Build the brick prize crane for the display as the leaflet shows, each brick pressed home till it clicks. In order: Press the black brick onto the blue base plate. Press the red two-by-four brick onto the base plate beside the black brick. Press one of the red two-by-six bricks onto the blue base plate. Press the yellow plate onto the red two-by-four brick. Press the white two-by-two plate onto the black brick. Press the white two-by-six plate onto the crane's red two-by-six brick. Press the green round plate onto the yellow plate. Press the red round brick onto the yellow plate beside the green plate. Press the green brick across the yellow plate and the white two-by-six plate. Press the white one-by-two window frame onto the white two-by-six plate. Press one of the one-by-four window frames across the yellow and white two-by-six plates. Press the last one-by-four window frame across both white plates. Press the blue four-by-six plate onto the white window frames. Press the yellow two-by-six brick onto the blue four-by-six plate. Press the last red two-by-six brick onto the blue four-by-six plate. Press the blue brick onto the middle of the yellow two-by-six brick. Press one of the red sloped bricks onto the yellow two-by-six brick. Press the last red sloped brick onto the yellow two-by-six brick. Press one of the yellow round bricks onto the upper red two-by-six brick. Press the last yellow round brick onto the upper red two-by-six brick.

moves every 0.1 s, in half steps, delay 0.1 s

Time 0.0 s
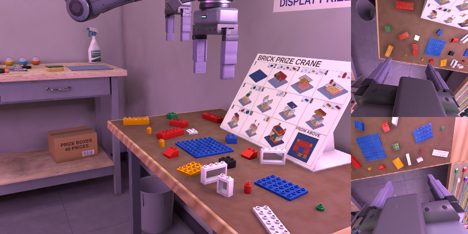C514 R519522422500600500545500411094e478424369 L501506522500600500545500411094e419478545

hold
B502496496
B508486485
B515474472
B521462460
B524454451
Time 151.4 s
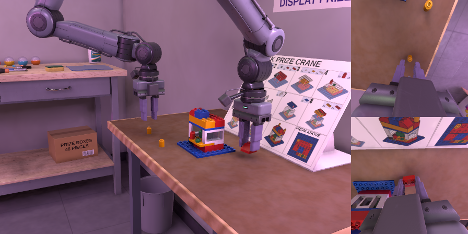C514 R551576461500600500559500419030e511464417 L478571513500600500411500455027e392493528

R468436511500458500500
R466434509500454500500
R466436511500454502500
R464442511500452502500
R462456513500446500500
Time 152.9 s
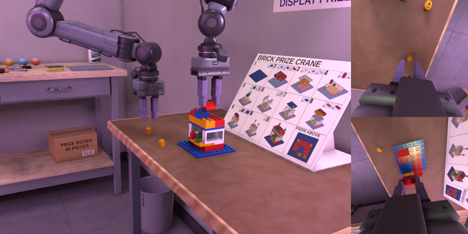C514 R523549470500600500591500542030e523445405 L478571513500600500411500455027e392492528

hold
hold
hold
R502512498 L500516500
R502522496 L498530498
R500528498 L498534498
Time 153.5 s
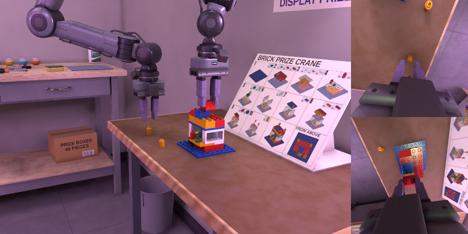C514 R522550470500600500590500544030e523446405 L478572513500600500411500455027e392493528

R500528498 L500530498
R500522500 L500526500
R500514502 L500520500
R498506502 L500512502
R498502502 L500506500500500500482
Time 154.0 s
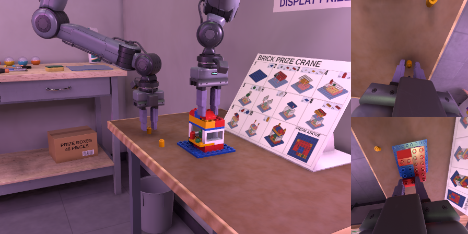C514 R522556470500600500590500544030e522449406 L477580513500600500411500455027e395493531

hold
R498500498
R500502496
R504502496
R506502500
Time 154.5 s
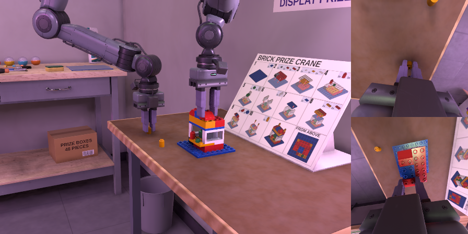C514 R522556470500600500590500544030e521449406 L477581513500600500411500455015e395493531

R504504502
R502514502
R498520500
R498520500
R498516500
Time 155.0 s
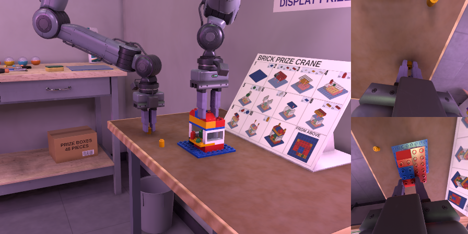C514 R523557470500600500590500544030e521450407 L477581513500600500411500455015e395493531

R498508500
R498502500
R498500500
hold
hold
hold
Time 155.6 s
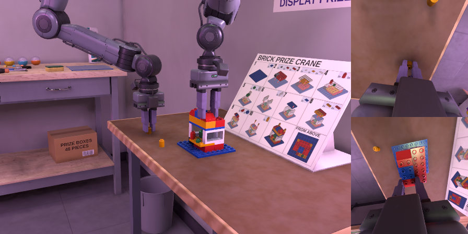C514 R523557470500600500590500544030e521450407 L477581513500600500411500455015e395493531

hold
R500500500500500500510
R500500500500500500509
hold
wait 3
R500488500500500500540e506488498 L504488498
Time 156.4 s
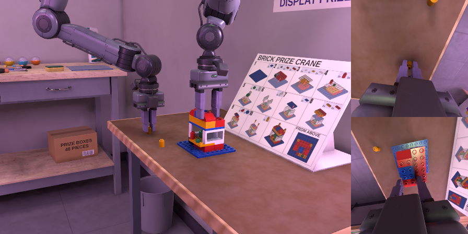C514 R522557470500600500590500544039e521450407 L477581513500600500411500455015e395493531

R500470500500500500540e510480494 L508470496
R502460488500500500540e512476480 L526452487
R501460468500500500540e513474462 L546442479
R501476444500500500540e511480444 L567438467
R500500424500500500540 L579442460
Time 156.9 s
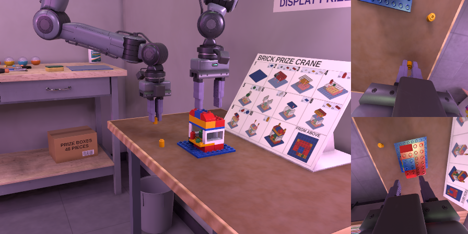C514 R522549465500600500590499544058e524445402 L485570510500600500411500455015e397494527

R498524414500500502529 L583446458
R498540416 L583446458500502500500
R498546418500500500500 L585446458
R498548418 L585446458
R498548418e483506444 L579456460
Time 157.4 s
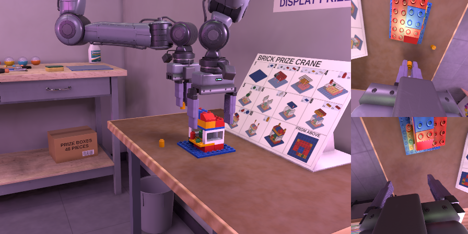C514 R522557442500600500590500544094e522446383 L508554498500600500410500456015e418499519

R498548418 L571470464
R500542426 L555486473
R499538434 L538496481
R499528450 L520500490
R497520468
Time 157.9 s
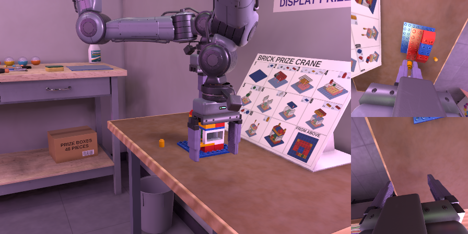C514 R522569422500600500590500544094e517448369 L523549490500600500410500456015e436497514

R500510482
R500504494
hold
hold
L500500500
L500512500
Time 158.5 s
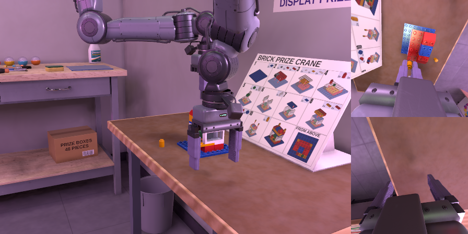C514 R522571419500600500590500544094e515448366 L524549490500600500410500456015e437497514

L500536502
L500542502
L500526502
L502512500
hold
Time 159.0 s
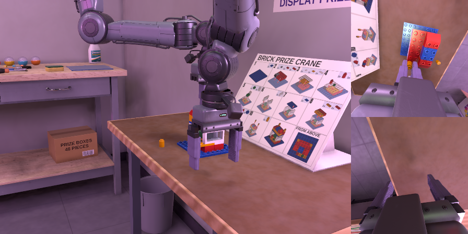C514 R522571419500600500590500544094e515448366 L524556490500600500410500456015e437497515

hold
L500502502
L498502502
L496502502
L496502500
L498502496
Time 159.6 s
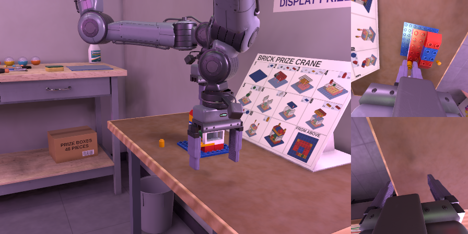C514 R522571419500600500590500544094e515448366 L523556491500600500410500456015e437497516

L500506496
L500512498
L502514500
hold
L500508500
L500502500
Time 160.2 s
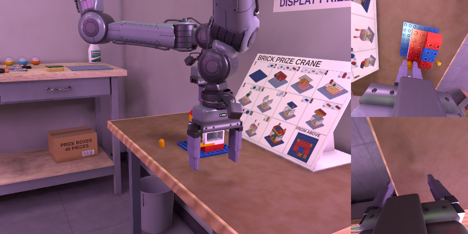C514 R522571419500600500590500544094e515448366 L523557490500600500410500456015e437497516

L500500500
hold
hold
L500500500500500500510
L500500500500500500509
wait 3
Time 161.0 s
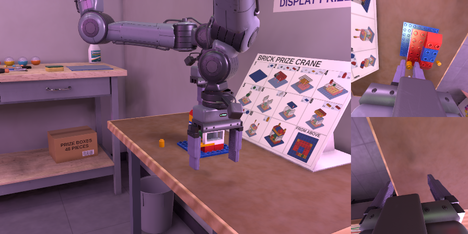C514 R522571419500600500590500544094e515448366 L523557490500600500410500456025e437497516

hold
L500488500
L500466500
L480462494500500500503
L442480483
L407498474
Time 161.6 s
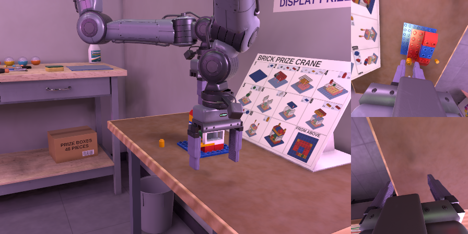C514 R522571419500600500590500544094e515448366 L522551490500600500410500456024e435497515

L393502472
L407522474
L430560480500498500500
L446578485
L456574489
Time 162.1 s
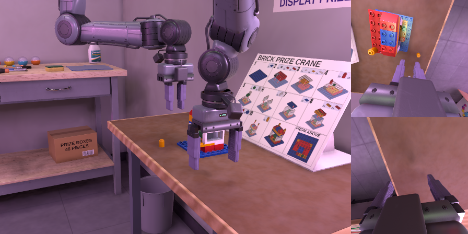C514 R522571419500600500590500544094e515448366 L498557483500600500411501455027e416498522

L466558491
L478538492
L490520496
hold
L500500500
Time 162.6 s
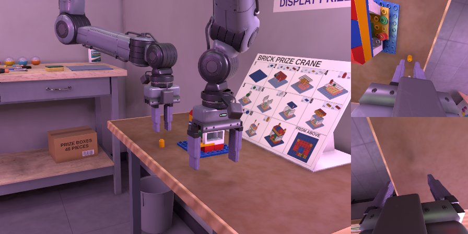C514 R522571419500600500590500544094e515448366 L490571481500600500411500455027e414498527

hold
hold
L500522500
L500544498
L500544500
L500534500
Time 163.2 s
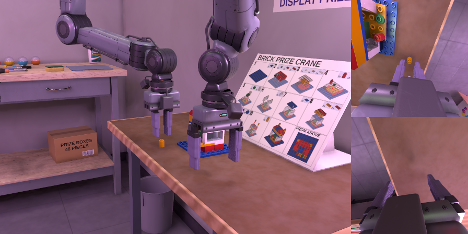C514 R522571419500600500590500544094e515448366 L490576481500600500411500455027e416498527

L500520500
L500508500
hold
hold
L500500500500500500482
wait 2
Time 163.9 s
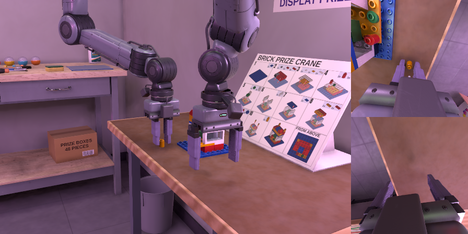C514 R522571419500600500590500544094e515448366 L490581481500600500411500455027e417498527

hold
hold
hold
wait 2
L504480500
L512458498
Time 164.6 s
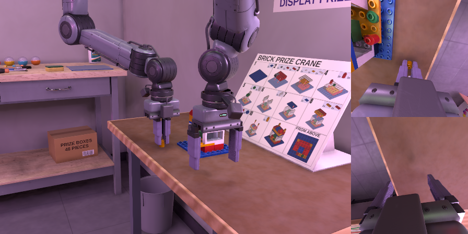C514 R522571419500600500590500544094e515448366 L490581481500600500411500455015e417498527

L530438493
L546426489
L556418489
L558416489
L562418489
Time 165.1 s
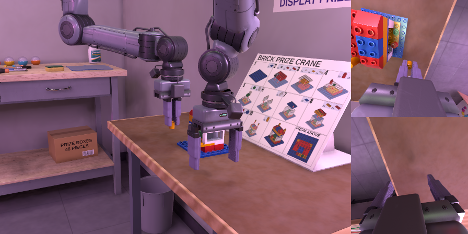C514 R522571419500600500590500544094e515448366 L499564479500600500411500455015e420499522

L568428486
L584456484
L594486482500502500500
L590498484
L574500484
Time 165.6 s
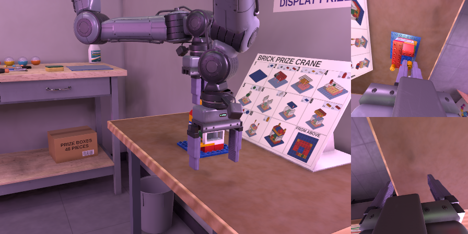C514 R522571419500600500590500544094e515448366 L520549475500600500411500455015e437497511

L550500489
L532500493
hold
L504500500
hold
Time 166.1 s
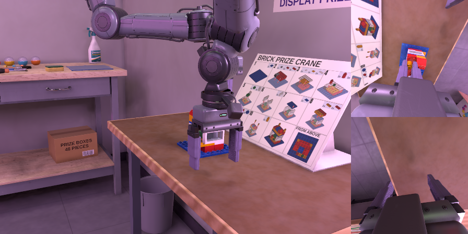C514 R522571419500600500590500544094e515448366 L532549472500600500410500456015e450493508

hold
L500524500
L500544500
L500536502
L500518502
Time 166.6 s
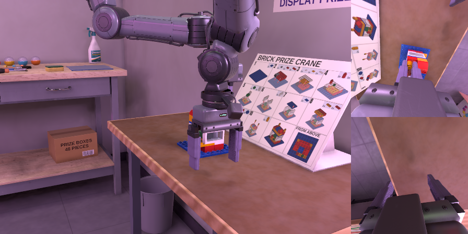C514 R522571419500600500590500544094e515448366 L533555472500600500410500456015e450493509

L498508502
hold
L498502500
L498502498
L500504496
L502504496
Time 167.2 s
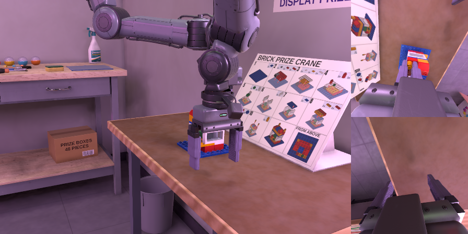C514 R522571419500600500590500544094e515448366 L532556472500600500410500456015e450493509

L504500500
L504502502
L502508502
L500514502500500500500
L498512502
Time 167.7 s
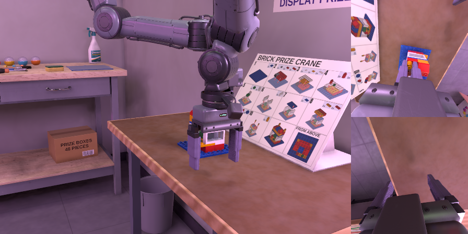C514 R522571419500600500590500544094e515448366 L533557472500600500410500456015e451493509

L498510502
L498506502
L498502502
hold
hold
L498502500500500500510
L498502500500500500509
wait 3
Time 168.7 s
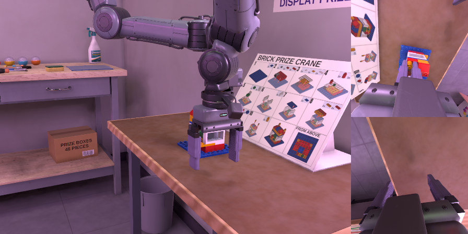C514 R522571419500600500590500544094e515448366 L533557472500600500410500456017e451493509

L500500500
L502486500
L502466500
L490464520500500500540
L473482555500500502540
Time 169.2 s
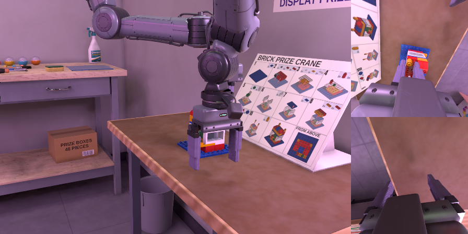C514 R522571419500600500590500544094e515448366 L533552473500600500410500456024e450493509

L460496583500500502540
L454500591500500500540
L454502593502500500540
L454502593502500500540
L454502595500500500540
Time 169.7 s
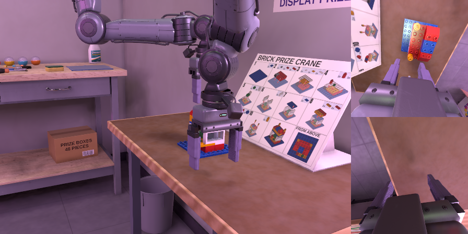C514 R522571419500600500590500544094e515448366 L521551496500600500410500456058e435497514

L454502595500500500531
L454502593
L454502593
L456504587
L462504575
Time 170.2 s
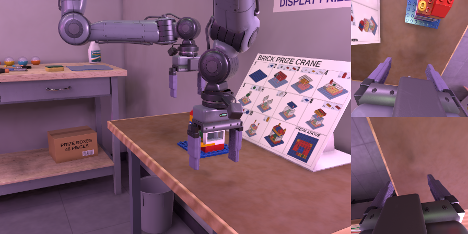C514 R522571419500600500590500544094e515448366 L508552522500600500410500456094e420498515

L473502557
L483500538e488498500
L490500520e490500504
L496500508
hold
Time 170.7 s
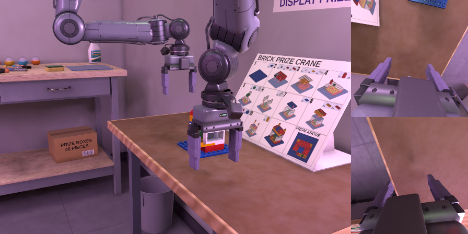C514 R522571419500600500590500544094e515448366 L503552533500600500410500456094e415498514

hold
L500500500
hold
hold
hold
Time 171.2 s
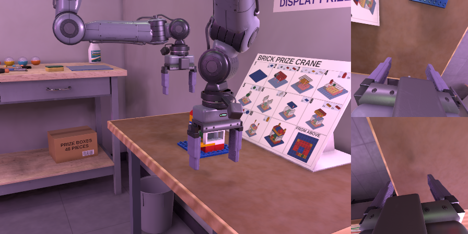C514 R522571419500600500590500544094e515448366 L503552533500600500410500456094e415498514

hold
hold
hold
hold
hold
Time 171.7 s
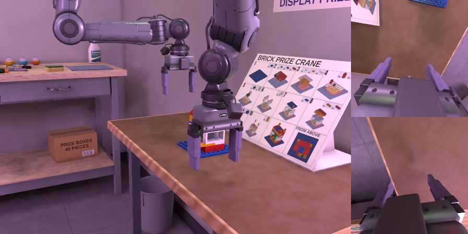C514 R522571419500600500590500544094e515448366 L503552533500600500410500456094e415498514

done
